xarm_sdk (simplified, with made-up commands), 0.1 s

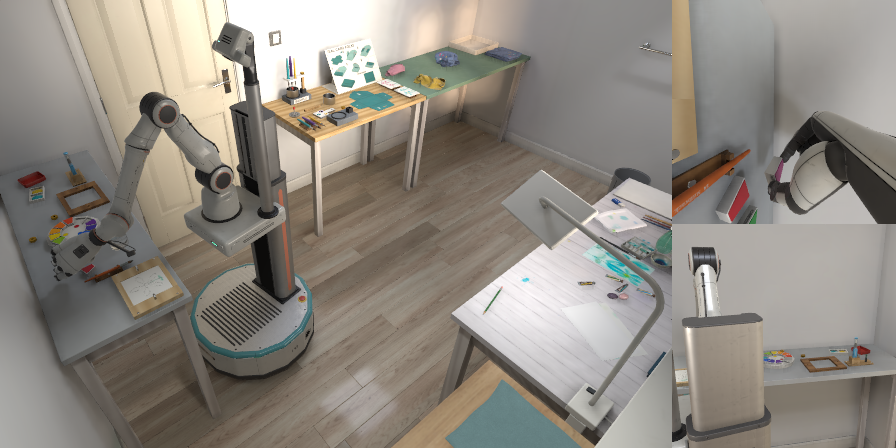R 648 -138 64, 25 -72 -65, 95 31 3, 22, tips 22 35 176, 21 94 178, 9 62 90, -14 59 81, -31 59 73. Base. Camera 835 1329 1196, -58 -51 -64, -66 75 0
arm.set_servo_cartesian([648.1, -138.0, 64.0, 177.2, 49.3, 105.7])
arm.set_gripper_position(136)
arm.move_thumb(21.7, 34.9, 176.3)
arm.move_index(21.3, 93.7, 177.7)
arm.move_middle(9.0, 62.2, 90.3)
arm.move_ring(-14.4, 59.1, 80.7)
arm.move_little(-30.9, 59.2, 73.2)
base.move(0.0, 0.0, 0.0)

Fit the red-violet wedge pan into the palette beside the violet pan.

arm.set_servo_cartesian([619.4, -181.3, 80.3, 177.3, 49.3, 106.3])
arm.set_gripper_position(41)
arm.move_thumb(22.7, 46.1, 173.7)
arm.move_index(22.9, 83.2, 175.7)
arm.move_middle(9.0, 62.9, 89.0)
arm.move_ring(-14.8, 60.5, 80.0)
arm.move_little(-30.5, 59.6, 72.3)
base.move(0.0, -0.1, 0.0)
